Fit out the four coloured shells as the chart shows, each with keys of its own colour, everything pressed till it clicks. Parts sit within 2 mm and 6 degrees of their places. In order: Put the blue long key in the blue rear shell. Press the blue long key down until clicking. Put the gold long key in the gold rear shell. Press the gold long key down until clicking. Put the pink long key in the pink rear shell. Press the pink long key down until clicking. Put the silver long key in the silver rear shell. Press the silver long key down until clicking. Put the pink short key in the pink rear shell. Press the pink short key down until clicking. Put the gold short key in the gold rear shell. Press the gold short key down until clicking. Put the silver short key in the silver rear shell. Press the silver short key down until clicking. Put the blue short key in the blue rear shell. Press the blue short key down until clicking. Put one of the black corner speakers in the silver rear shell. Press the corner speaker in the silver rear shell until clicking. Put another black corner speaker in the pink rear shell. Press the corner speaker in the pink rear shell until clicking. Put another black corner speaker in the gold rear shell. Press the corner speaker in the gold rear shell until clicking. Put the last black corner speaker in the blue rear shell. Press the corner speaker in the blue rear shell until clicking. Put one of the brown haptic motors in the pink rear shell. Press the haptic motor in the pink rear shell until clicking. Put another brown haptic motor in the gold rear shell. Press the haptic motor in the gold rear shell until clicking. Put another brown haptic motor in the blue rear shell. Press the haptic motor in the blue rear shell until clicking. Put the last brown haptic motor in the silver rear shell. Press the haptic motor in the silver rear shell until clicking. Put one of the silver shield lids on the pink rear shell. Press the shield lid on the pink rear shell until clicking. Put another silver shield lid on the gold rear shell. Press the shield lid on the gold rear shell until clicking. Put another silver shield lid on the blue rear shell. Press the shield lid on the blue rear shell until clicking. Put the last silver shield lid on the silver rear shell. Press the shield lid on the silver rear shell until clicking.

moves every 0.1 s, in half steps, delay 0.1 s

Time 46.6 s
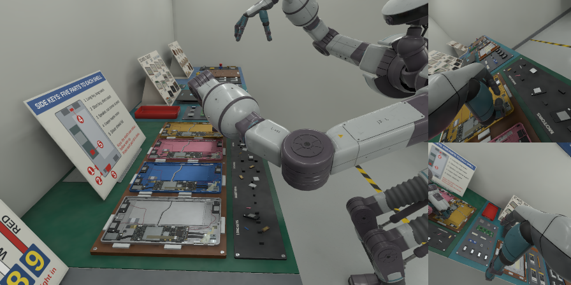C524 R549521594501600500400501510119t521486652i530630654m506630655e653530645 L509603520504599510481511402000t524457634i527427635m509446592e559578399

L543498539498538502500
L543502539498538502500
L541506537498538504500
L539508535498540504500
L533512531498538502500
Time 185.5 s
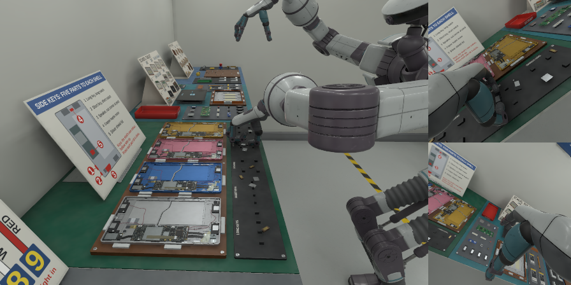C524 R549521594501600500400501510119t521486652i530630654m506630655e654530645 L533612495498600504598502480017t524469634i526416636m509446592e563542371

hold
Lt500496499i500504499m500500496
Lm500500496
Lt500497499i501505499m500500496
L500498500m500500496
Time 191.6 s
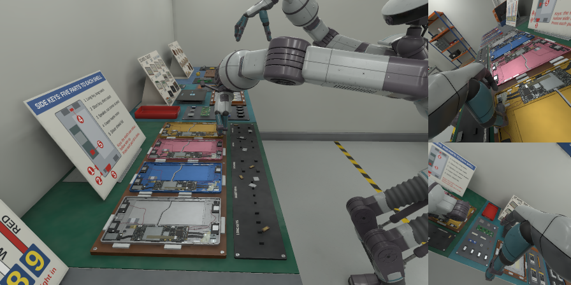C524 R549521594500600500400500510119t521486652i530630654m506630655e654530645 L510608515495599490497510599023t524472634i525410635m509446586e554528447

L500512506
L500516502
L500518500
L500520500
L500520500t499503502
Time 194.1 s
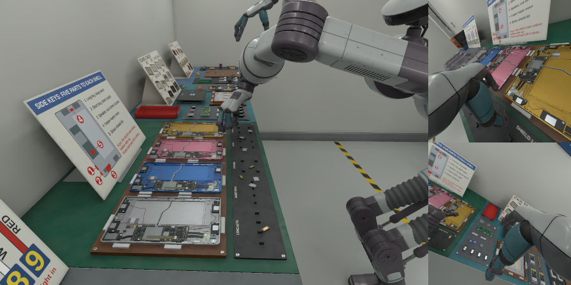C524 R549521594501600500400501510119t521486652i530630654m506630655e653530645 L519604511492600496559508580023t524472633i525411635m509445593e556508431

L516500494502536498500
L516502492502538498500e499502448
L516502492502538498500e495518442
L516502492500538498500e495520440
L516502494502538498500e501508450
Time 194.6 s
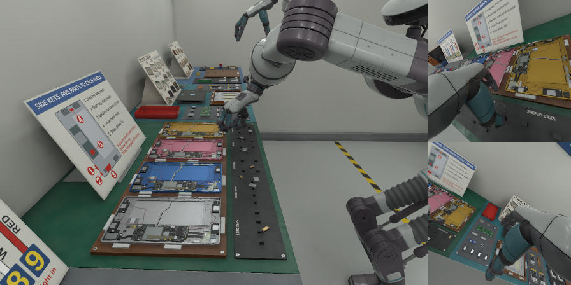C524 R549521594500600500400501510119t521486652i530630654m506630655e653530645 L524604510493600500583506556023t524472633i525411635m509445593e556507419

L516502494502538498500e507492452
L516502492502536498500e507496452
L514500494502536498500e507498450
L514502494502538498500e509496452
L514504494500538498500
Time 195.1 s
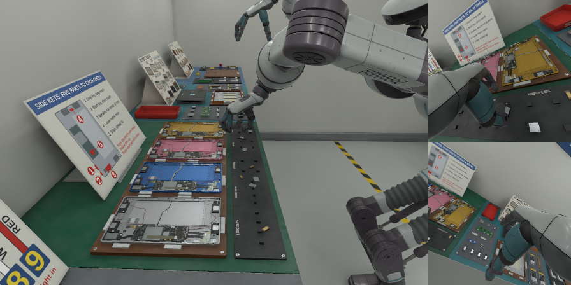C524 R549521594500600500400500510119t521486652i530630654m506630655e653530645 L528604508494600502597505525023t524472633i525411635m509445593e558507406

L512504494500538498500
L510504494502538498500
L510506494502538498500e511502454
L510508496500536498500
L510510498500534498500
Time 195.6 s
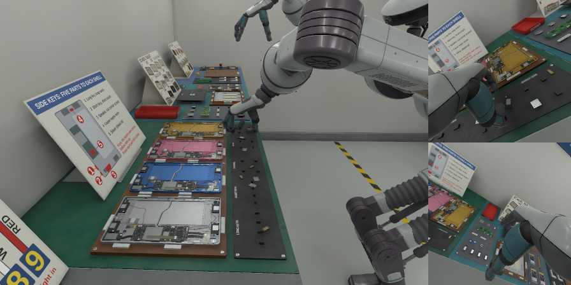C524 R549521594500600500400501510119t521486652i530630654m506630655e653530645 L531606507497600503599503490023t524472633i525411635m509445593e560507395

L508518498502528498500
L506522496502518498500
L502516498
L500508500500502500500
L500502500
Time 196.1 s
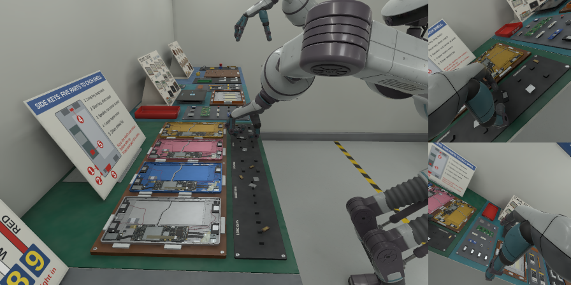C524 R549521594501600500400501510119t521486652i530630654m506630655e653530645 L533609507499600504595502470023t524472633i525411635m509445593e561510388

hold
L500500502
L498502510
L496506520e493498522
L498510518500502500500
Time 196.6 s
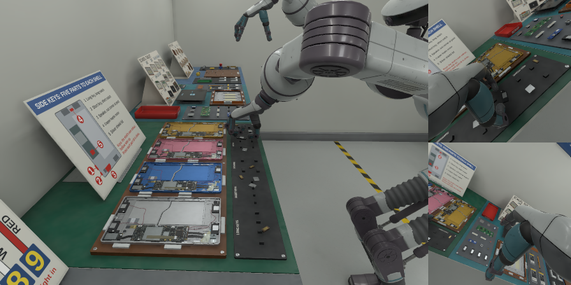C524 R549521594501600500400501510119t521486652i530630654m506630655e653530645 L533610507499600504595502469023t524472633i525411635m509445593e561511389

L500510510
L500510502
L498506500
hold
L500502500
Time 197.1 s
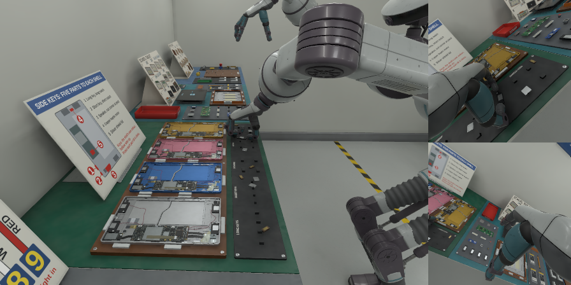C524 R549521594501600500400501510119t521486652i530630654m506630655e653530645 L533612510499600504595502469023t524472633i525411635m509445593e559512392

Lt500499500i500502500
Lt500496500i501505500
Lt500496500i501505500
Lt500496500i501505500
Li501505500
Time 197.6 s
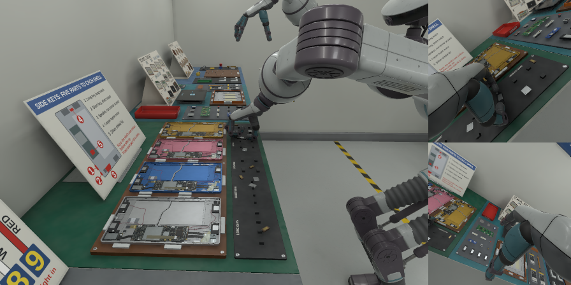C524 R549521594501600500400501510119t521486652i530630654m506630655e653530645 L533612510499600504595502469018t524469633i526416635m509445593e559512392

Lt500501499i500501499m500500499
Lt500499498i500503498m500500496
hold
Lt500496499i500504499m500500496
Lm500500496
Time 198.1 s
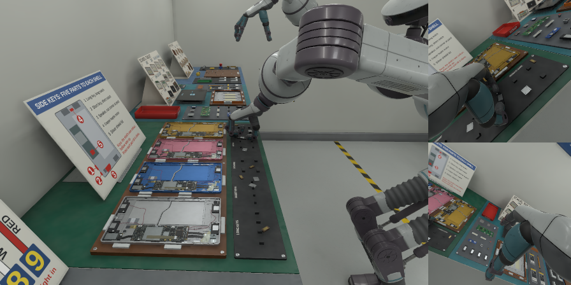C524 R549521594501600500400501510119t521486652i530630654m506630655e653530645 L533612510499600504595502469017t524469633i526417635m509445590e559512392

Lt500497499m500500496
Lm500500496
hold
L500498500m500500496
L500490500
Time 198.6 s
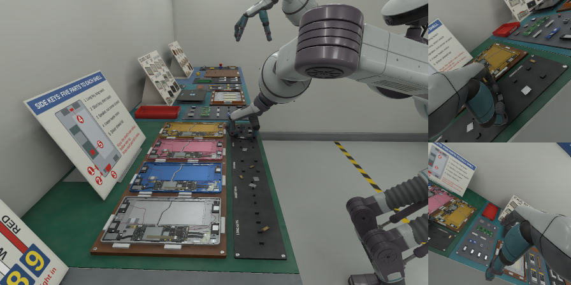C524 R549521594501600500400501510119t521486652i530630654m506630655e653530645 L533612510499600504595502469017t524468633i525417636m509445584e559512392

L498480498
L496468486500502500500
L493462472500508500500e521470462
L487466454500520500500
L479476437500530500500
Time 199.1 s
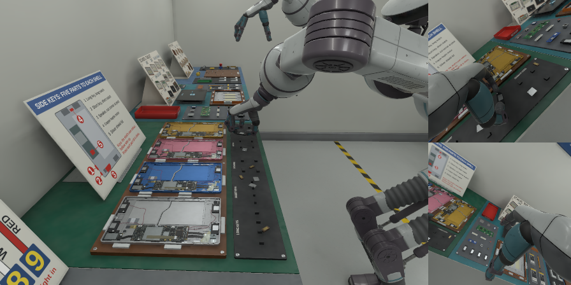C524 R549521594500600500400501510119t521486652i530630654m506630655e653530645 L532605506499600504594503465017t524468633i525417636m509445581e562508388

L476488423500536498500e541518391
L472492415500536498500e545534385
L470494407502536500500e553526391
L468496403502536500500e554532399
L468496399500534500500e554538407
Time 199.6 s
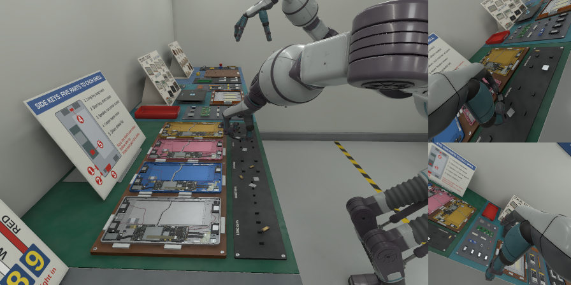C524 R549521594501600500400501510119t521486652i530630654m506630655e653530645 L525602485500600504578503437017t524468633i525417636m509445581e573511362

L466500397500534498500
L466500399500534498500
L466500399500534498500
L468502399500534498500e541538447
L468502399500534498500e537544453
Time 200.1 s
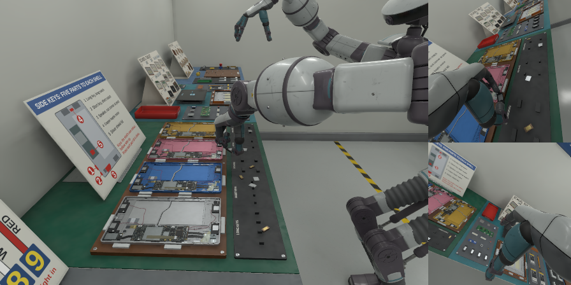C524 R549521594500600500400500510119t521486652i530630654m506630655e654530645 L517602459501600503554502416017t524468633i525417636m509445581e586520341

L468504403500534500500e527548465
L470506409500536498500e519542474
L474508417500536498500e510534486
L476510427498536498500
L479512438498536498500
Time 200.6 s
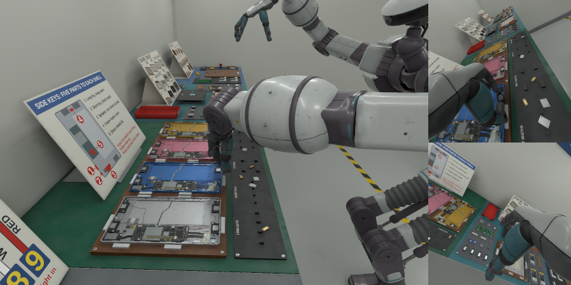C524 R549521594500600500400500510119t521486652i530630654m506630655e653530645 L509603436502600503525503403017t524468633i525417636m509445581e594531333

L485520450498536498500
L489526466498526498500
L492528480498514498500
L496520492
L500506498498500500500
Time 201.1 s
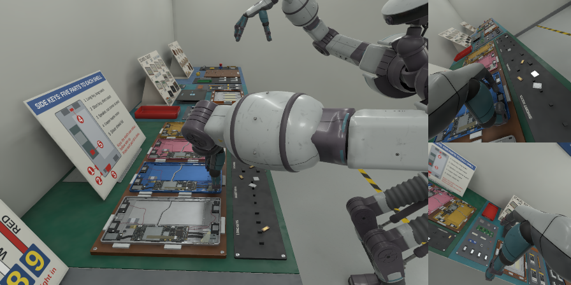C524 R549521594501600500400501510119t521486652i530630654m506630655e654530645 L506608426504600503503502400017t524468633i525417636m509445581e592537334

hold
hold
L500504500
L500506500
L500506500
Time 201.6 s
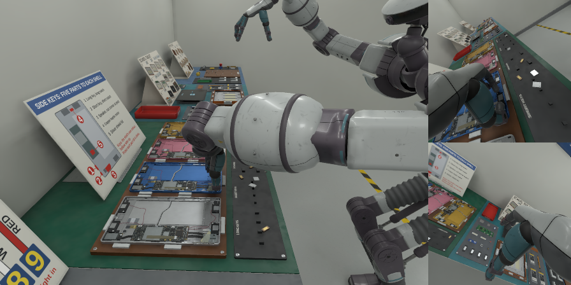C524 R549521594501600500400501510119t521486652i530630654m506630655e654530645 L506609426503600502504502400017t524468633i525417636m509445581e591538334

Lt500499499i501504498e498492502
L500502500t500499500i500501500
Lt500501500i500499500
hold
Lt500502500i500498500
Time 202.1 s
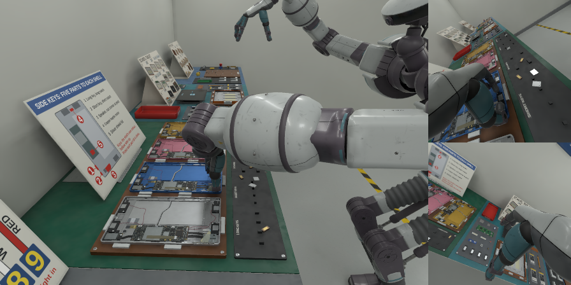C524 R549521594501600500400501510119t521486652i530630654m506630655e653530645 L506609426503600502503502400017t524469633i525416636m509445581e591537334

Lt500504500i500496500m500501504
Li499496500
Lt500503500m500500503
L500500500502500500500t500501500
L500492498516500498500
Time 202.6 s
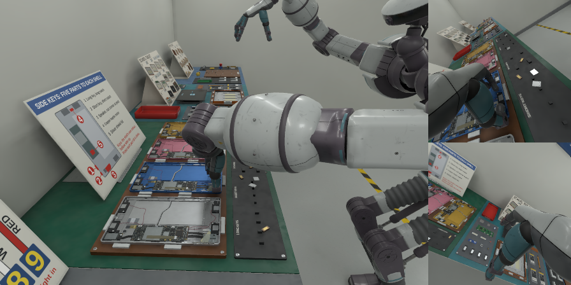C524 R549521594501600500400501510119t521486652i530630654m506630655e653530645 L506609426503600502503502400024t524473633i525412636m509446585e591537334

L500486500528500499500
L501490524522500499500t500499500m500500503
L503498552m500500505
L503500548m500500506e482498516
L502502520e494494506
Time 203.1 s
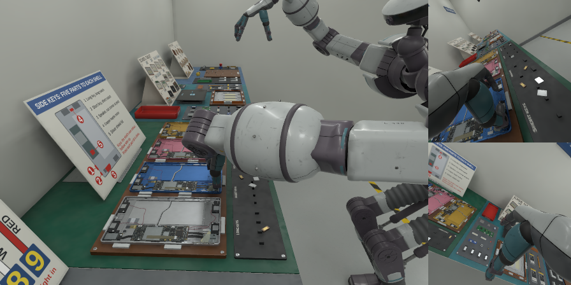C524 R549521593500600500400500510119t521486652i530630654m506630655e653530645 L506608433505599515503515401023t524473633i525411636m509446589e592541333

L500506502m500500503
L500512496
L500516498
L500516500
L500520500
